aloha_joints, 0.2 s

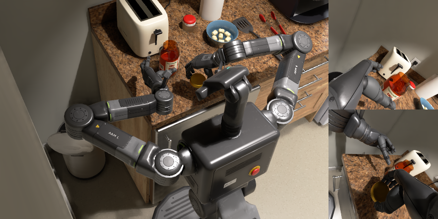R joints 107 52 -72 136 -95 78 -130, 361 -101 1023, 1 1 -100, 80 61 2, 60, tips 15 9 124, 21 85 125, 4 85 125, -12 80 122, -27 81 109. L joints 103 38 -95 140 -164 84 -7, 466 14 1058, 55 -78 -30, -82 -57 0, 96, tips 15 12 123, 21 -105 124, 4 -106 125, -13 -107 122, -28 -105 102. Torso joints 220. Camera -423 543 2217, 49 -31 -82, -48 -88 5
[1.804, 0.667, -1.659, 2.444, -2.858, 1.464, -0.130, 1.00, 0.015, 0.012, 0.123, 0.021, -0.105, 0.124, 0.004, -0.106, 0.125, -0.013, -0.107, 0.122, -0.028, -0.105, 0.102, 1.868, 0.913, -1.261, 2.378, -1.661, 1.359, -2.264, 0.63, 0.015, 0.009, 0.124, 0.021, 0.085, 0.125, 0.004, 0.085, 0.125, -0.012, 0.080, 0.122, -0.027, 0.081, 0.109, 0.220]

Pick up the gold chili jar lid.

[1.804, 0.667, -1.660, 2.443, -2.858, 1.462, -0.131, 1.00, 0.015, 0.011, 0.124, 0.021, -0.105, 0.125, 0.004, -0.106, 0.125, -0.012, -0.106, 0.121, -0.028, -0.105, 0.102, 1.957, 0.854, -1.192, 2.241, -1.536, 1.429, -2.328, 0.46, 0.017, 0.045, 0.117, 0.021, 0.064, 0.123, 0.004, 0.074, 0.124, -0.012, 0.080, 0.122, -0.027, 0.081, 0.109, 0.221]
